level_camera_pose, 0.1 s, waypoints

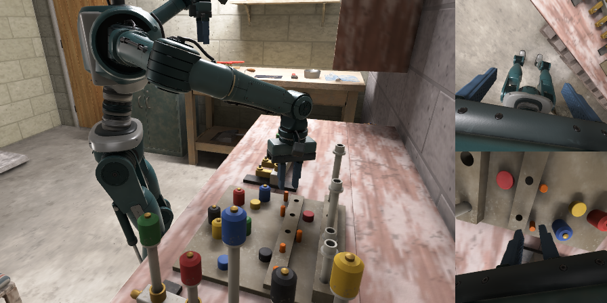R 156 392 683, 0 100 0, -98 0 -18, 27. L -90 69 1168, 0 100 0, 25 0 -97, 110. Base. Camera 458, 0 40 92, 100 0 0
R539598421500600500402500482027 L478517542500600500525500403110 B500500500

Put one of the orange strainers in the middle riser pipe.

R538602421500600499402500481027
